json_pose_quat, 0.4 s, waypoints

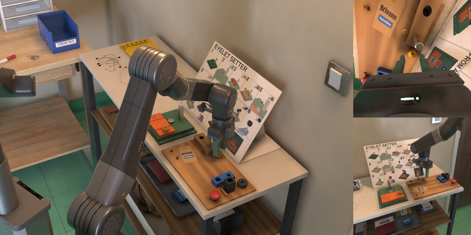R 614 -37 49, 0 0 -100, 100 6 0, 39. Base. Camera -492 -709 1136, 63 50 -59, 62 -79 0
{"arm": {"position": [0.614, -0.037, 0.049], "rotation": [0.002, -0.685, -0.728, 0.000], "gripper": 0.039}, "base": [0.000, 0.000, 0.000]}

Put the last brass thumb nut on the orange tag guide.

{"arm": {"position": [0.615, -0.035, 0.026], "rotation": [0.002, -0.682, -0.731, 0.000]}}
